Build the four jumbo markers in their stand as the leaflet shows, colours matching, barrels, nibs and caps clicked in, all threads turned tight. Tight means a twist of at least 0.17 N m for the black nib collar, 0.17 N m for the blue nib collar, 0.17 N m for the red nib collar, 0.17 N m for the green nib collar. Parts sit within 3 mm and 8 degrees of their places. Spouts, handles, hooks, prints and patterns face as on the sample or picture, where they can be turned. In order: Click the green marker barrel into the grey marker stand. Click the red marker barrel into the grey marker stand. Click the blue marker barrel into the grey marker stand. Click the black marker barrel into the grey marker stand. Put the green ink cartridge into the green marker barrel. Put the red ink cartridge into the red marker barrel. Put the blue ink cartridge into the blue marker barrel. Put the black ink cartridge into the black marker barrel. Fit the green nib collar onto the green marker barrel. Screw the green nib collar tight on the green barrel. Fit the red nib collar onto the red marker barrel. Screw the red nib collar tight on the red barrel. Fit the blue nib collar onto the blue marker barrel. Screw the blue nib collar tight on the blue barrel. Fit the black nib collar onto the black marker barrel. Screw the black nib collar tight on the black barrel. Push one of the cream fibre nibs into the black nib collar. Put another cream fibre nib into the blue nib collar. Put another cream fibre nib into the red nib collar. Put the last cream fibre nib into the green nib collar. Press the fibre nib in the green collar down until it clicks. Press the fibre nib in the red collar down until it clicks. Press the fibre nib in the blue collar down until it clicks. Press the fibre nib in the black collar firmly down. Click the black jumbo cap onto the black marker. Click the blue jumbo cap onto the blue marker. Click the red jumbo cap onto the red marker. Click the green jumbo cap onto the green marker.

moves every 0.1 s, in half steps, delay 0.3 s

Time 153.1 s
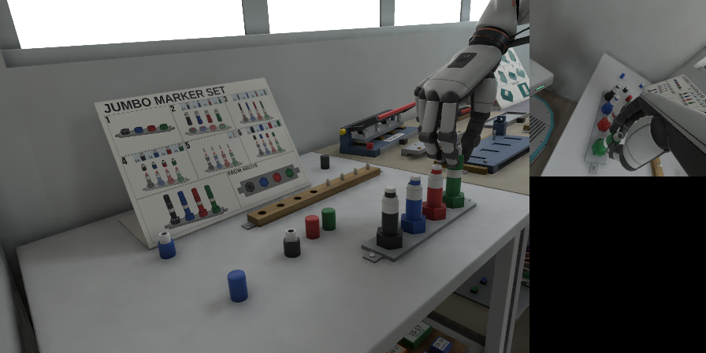C518 R585552411500600501407500463017t521548676i534587678m509585677r486557590l470556581e624465328

R501500498500534500500
R501500496501560498500t503525492i497487496m500488495r500501496l500501497
R501500496501582498500t503528490i497486495m500487494l500501497
R501500496502584501500t504532488i497484494m499485493r499501497
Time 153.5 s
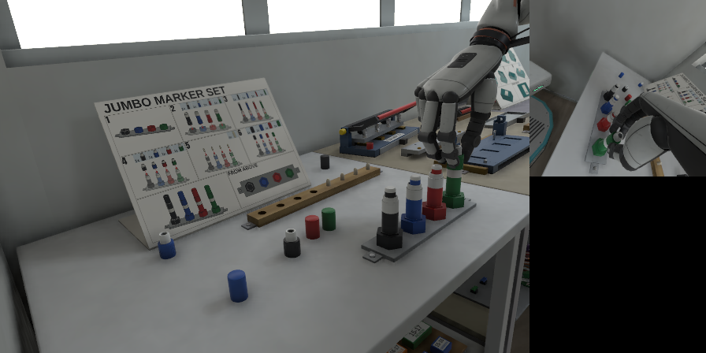C518 R585552411500600501405500467016t521548676i534586677m508585677r486558584l470558576e624465327

R501500496502576501500t504533487i497483494m499484493r499502498
R501500496503570500500
R500500497504566498500r500502499
R500502497504560498500
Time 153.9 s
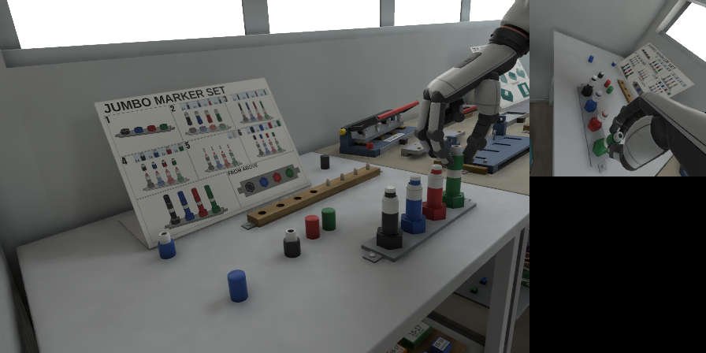C518 R585552411500600499404501528016t520548676i534586677m508585677r486559580l469559573e626463305

R501500498503550500500t509533487
R503500500503528500500
hold
Rt512533487i497486495
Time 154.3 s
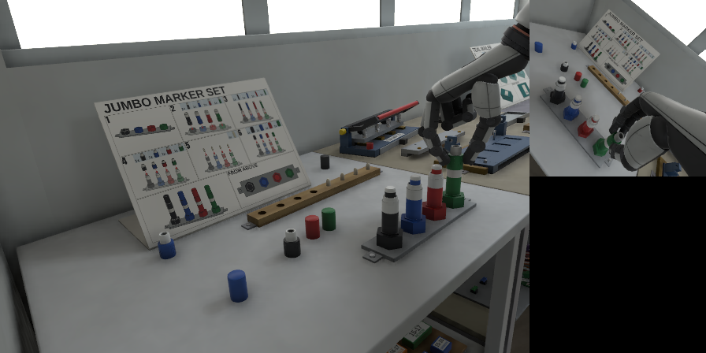C518 R585552410501600500427501569015t516548675i534584677m508586677r486561579l469559572e629464292

hold
R500500500500506500500
R501502498500520500500t513533487m499482492
R501502498498532499500
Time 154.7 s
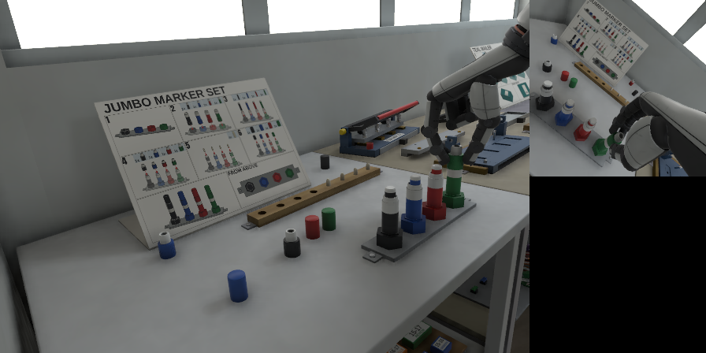C518 R585552410501600501433500574015t516548675i534584677m508586677r486561579l469559572e629465290

R501502498498538499500
R501502498501542498500
R501502498501542498500t514533487i496485494
R500502500500542500500
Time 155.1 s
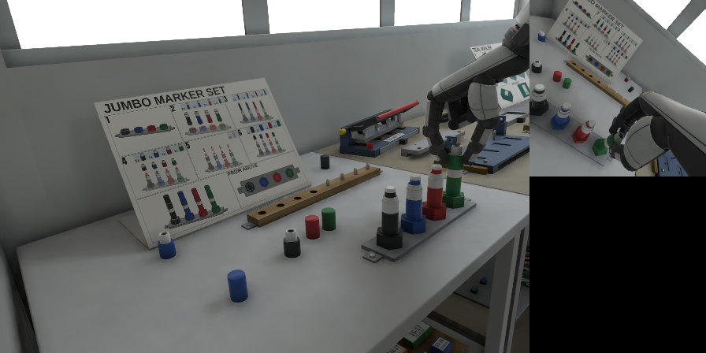C518 R585552410501600500443500582015t517548675i534584677m508586677r486561579l469559572e631465288

R501502498498544499500
R501502498500546497500
R501502498500544497500t517533487
R503502500500530497500
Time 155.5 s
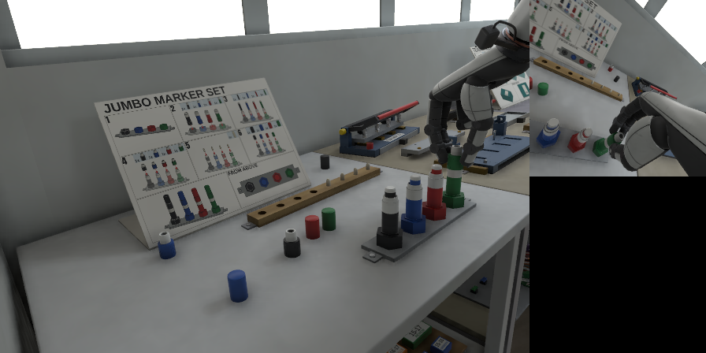C518 R584552410500600500470500595015t516548675i533584677m508586677r486561579l469559572e634466286

Rt519533487
hold
Rt521534486m499481491
Rt516528490i498489496m500484493
